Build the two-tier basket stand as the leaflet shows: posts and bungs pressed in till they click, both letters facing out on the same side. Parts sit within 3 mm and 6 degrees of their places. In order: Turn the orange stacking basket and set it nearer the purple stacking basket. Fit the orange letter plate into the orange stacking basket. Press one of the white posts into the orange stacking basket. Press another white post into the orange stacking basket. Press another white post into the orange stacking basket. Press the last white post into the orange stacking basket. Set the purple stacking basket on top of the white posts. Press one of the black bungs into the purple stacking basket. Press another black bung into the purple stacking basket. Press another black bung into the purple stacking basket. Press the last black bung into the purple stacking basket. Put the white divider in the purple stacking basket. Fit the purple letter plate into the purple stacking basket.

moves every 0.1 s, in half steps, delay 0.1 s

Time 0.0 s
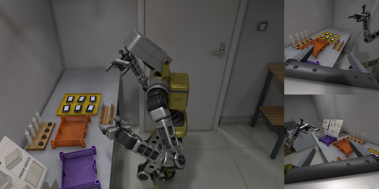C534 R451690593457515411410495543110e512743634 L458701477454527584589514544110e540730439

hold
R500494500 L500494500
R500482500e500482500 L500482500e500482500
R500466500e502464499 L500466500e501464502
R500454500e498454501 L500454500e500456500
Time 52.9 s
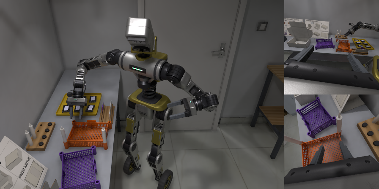C534 R394731522491577436401501515049e393694628 L533683479404527496500514599110e602713536

R408502510500536500500
R408502506501536502500
R410504502501538502500
R412506498500538500500
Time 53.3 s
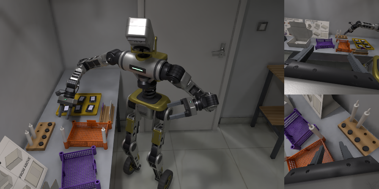C534 R374732524474577441409500541049e393693629 L533683479404527496500514599110e602713536

R411506493500536500500
R412508488500536500500
R414510484500538500500
R414510481501538502500
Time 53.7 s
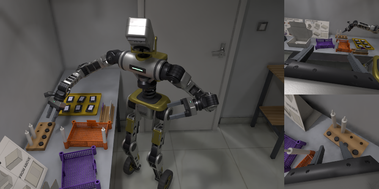C534 R354733522459577451424501565049e393700620 L532683479404527496500514599110e602713536

R415508483501536502500
R424508484500532500500
R439506485500526500500
R466504490501514502500
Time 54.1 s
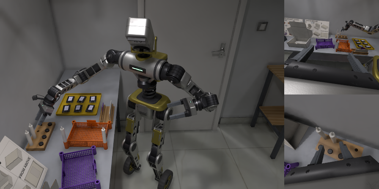C534 R336735518448577463443501582049e393704605 L532683479404527496500514599110e602713536

hold
hold
hold
R491518494
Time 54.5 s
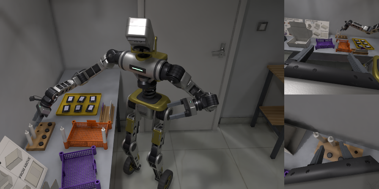C534 R334736517446577466446500584049e392705601 L533683479404527496500514599110e602713536

R479536488498502501500
R474546482
R474546482
R475544483
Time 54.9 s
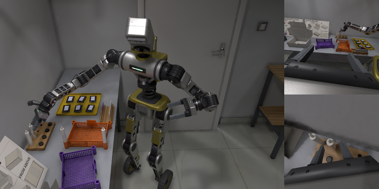C534 R329744515446577466447500585049e393706597 L532683479404527496500514599110e602713536

R478540487
R487522492
hold
R500498500
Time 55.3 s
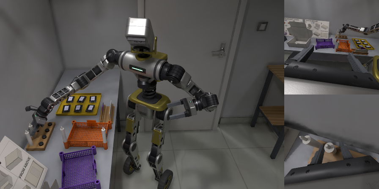C534 R325750512445577466447500585049e394707592 L532683479404527496500514599110e602713536

R500500500500500500460
R500500500500500500460
R500500500500500500466
R500500500
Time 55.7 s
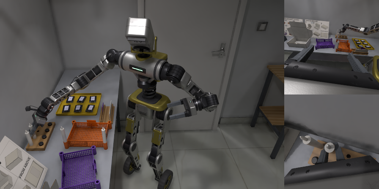C534 R325750512445576466447500585021e394707592 L532683479404527496500514599110e602713536

hold
hold
R500474500
R502450503500498500500
R520442520500488500500
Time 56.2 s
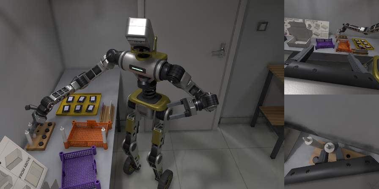C534 R325746512445576466447500585021e394707592 L532683479404527496500514599110e602713536

R543448538500476500500
R556456553500468500500
R564466560500464500500
R568474562500464500500e503456612
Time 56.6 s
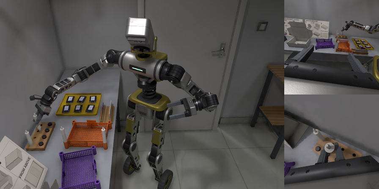C534 R335735521452576456432500574021e392703607 L532683479404527496500514599110e602713536

R568480559500464500500
R554488547502470499500
R540494535502478499500e498430558
R535498531499482498500
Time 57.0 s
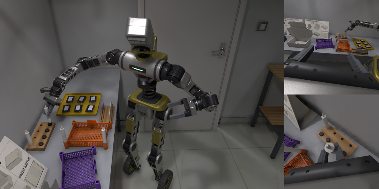C534 R348732533464576446417499556021e392691629 L533683479404527496500514599110e602713536

R534498532499482498500e503438542
R538500532500480500500e519482540
R543500535502478499500e538528542
R542500541502478499500e549542546
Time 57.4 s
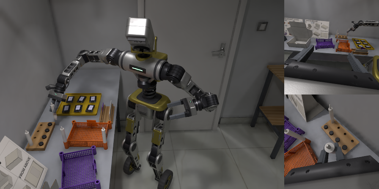C534 R356731540472576441410500543021e394680639 L533683479404527496500514599110e602713536

R547500547500476500500e556540546
R560502558500470500500e568536552
R568502566501466502500
R571502570501464502500
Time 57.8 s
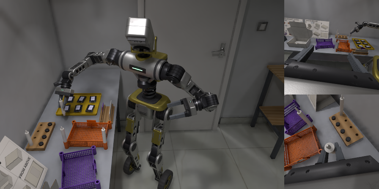C534 R368731552485576437403500523021e406689649 L532683479404527496500514599110e602713536

R567502565502464499500e579538534
R559502554502470499500e570538521
R543502538499478498500e550528511
R520502517e522514503
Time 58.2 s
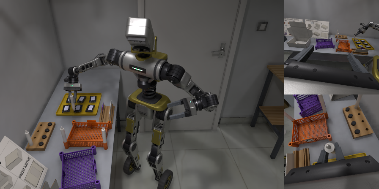C534 R382731565500576435400499500021e423696657 L533683479404527496500514599110e602713536

R505502504e503504498
Re499500498
hold
R500502490
R502504469
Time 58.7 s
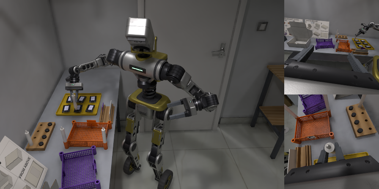C534 R383731566502576435400500497021e426698658 L532683479404527496500514599110e602713536

R502506449
R502508434
R501508427
R502508424500500500500
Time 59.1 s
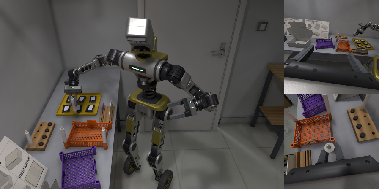C534 R383733556502576435400500497021e418697654 L533683479404527496500514599110e602713536

R503512433
R503520453500500500500
R501524474
R500526490
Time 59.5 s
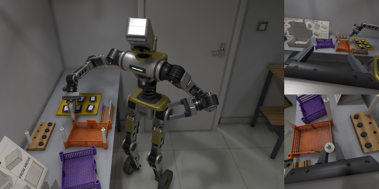C534 R384736542502577436400500497021e406695646 L532683479404527496500514599110e602713536

R500522497
hold
R502502499
hold
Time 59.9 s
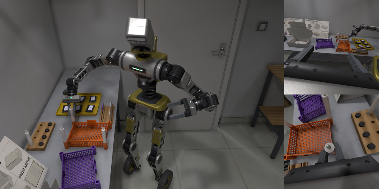C534 R384740541502577436400500497021e406696644 L532683479404527496500514599110e602713536

hold
R502510499
R502520499
R502522499
R500518500
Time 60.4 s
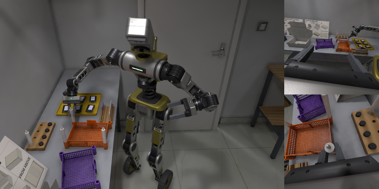C534 R384742541502577436400500497021e406696644 L532683479404527496500514599110e602713536

R502518499
hold
R502506499
R502494499 L499500498
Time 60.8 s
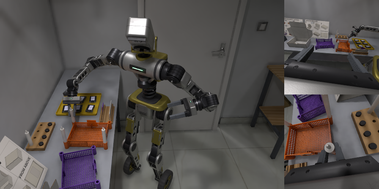C534 R384742541502576435400500497021e406696644 L533683479404527496500514599110e602713536

R502492499
R502492499
hold
hold
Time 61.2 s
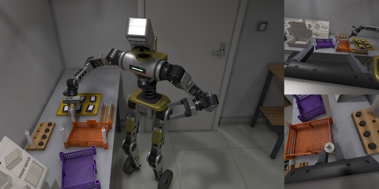C534 R384742541502577436400499497021e406696644 L533683479404527496500514599110e602713536

R500504500
R500508500499500498525
R500508500
hold
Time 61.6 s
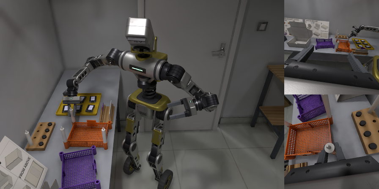C534 R384742541502577436400500496038e406696644 L533683479404527496500514599110e602713536

hold
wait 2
R500478517
R498456534497500500500
R493448542490500500500
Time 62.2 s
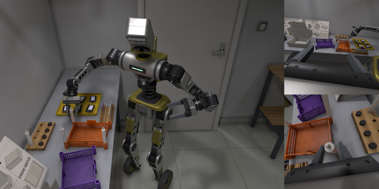C534 R384741542502577436400500497046e407696645 L533683479404527496500514599110e602713536

R485448543482502499503
R477462537473502500500
R470478524466504500500
R457490509466508500500
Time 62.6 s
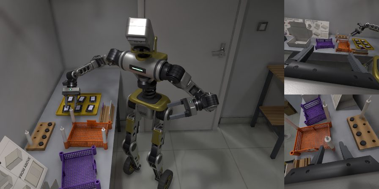C534 R381730551502567426400500498049e418699653 L533683479404527496500514599110e602713536

R443494497468514501500
R427504479474524502500
R416514463484532502500
R412518448497536500500
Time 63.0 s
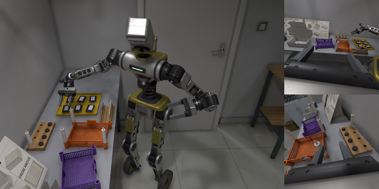C534 R369729550492548412400500509049e424708649 L533683479404527496500514599110e602713536

R417518434506536498500
R426514423511534495500e433504435
R437510417514534492500e441518412
R443508412517534493500e452526394
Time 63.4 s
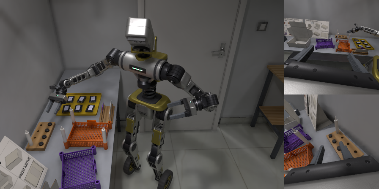C534 R351733536471550418406501534049e411709638 L533683479404527496500514599110e602713536

R450506411519532491500
R451504409519532489500
R455504411519532489500
R463502423517528490500
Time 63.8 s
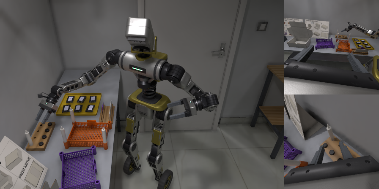C534 R339735517458562434417502555049e402714612 L533683479404527496500514599110e602713536

R471500440514522492500
R484498467508512497500
hold
hold
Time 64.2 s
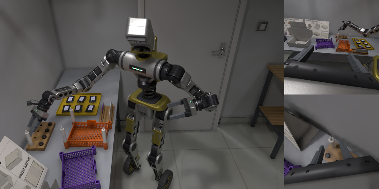C534 R333735503453571448426500567049e398712591 L533683479404527496500514599110e602713536

hold
R490518493
R483536483500502500500
R478544477
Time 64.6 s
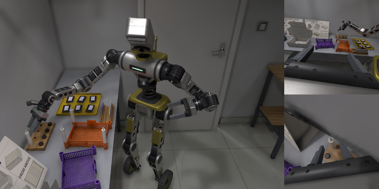C534 R332737503452571448426500568049e399712590 L533683479404527496500514599110e602713536

R478546477
R479544478
R483540480
R489524488
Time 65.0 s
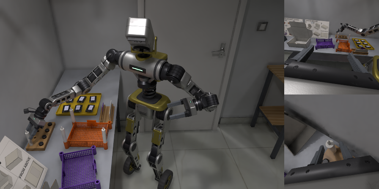C534 R327747498452571448427500568049e399711582 L533683479404527496500514599110e602713536

hold
hold
R501500502500500500460
R500500500500500500460
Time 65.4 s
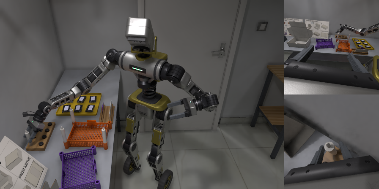C534 R326750496452571448427500568049e399710580 L533683479404527496500514599110e602713536

R498500501500500500472
hold
hold
hold
R500474500
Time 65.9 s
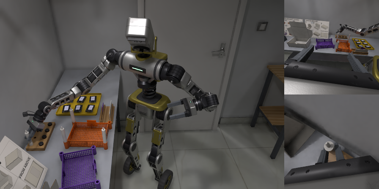C534 R326750497452571448427500568020e399710580 L533683479404527496500514599110e602713536

R504448499e485488516
R527436503500490500500e482490536
R555438507500478500500
R576442509500470500500
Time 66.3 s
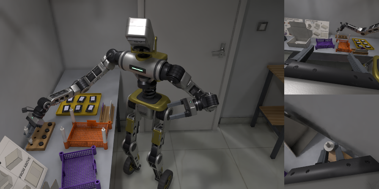C534 R328741497453571447425500566020e397708584 L533683479404527496500514599110e602713536

R587446511500466500500
R591448510502462499500
R593448512502462499500
R593452516500462500500
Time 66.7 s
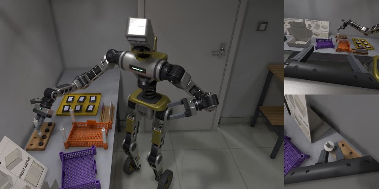C534 R346728499467571437411499546020e395708596 L533683479404527496500514599110e602713536

R594460520499462498500
R593466526500462497500
R594474533502462499500e502494543
R594482540500464500500
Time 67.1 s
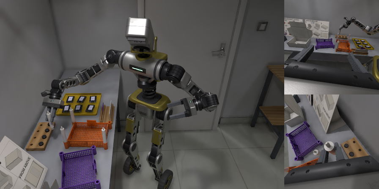C534 R367719504486571431402500520020e394706606 L533683479404527496500514599110e602713536

R595488545500464500500
R593496549502462499500
R590504556500462497500
R586510561499462498500
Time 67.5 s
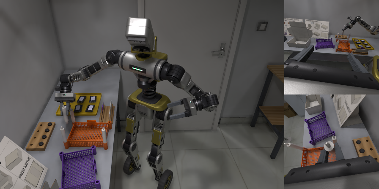C534 R387716513505571430400499492020e395704618 L533683479404527496500514599110e602713536

R582512564500462500500e525494561
R577518568502462499500
R572526571502464499500
R568530576500464500500
